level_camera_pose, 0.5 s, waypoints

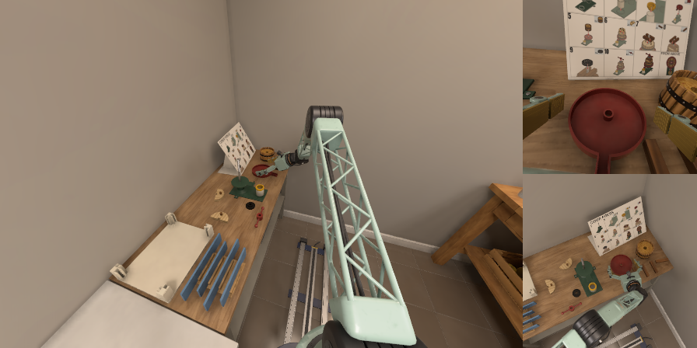R 9 740 1123, -74 53 41, 48 0 88, 176. Base. Head -20 36. Camera 1601, 0 58 81, 100 0 0
R502685531426553541548500588176 B500500500 E500500

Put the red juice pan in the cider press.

R500690532426552542549500587176
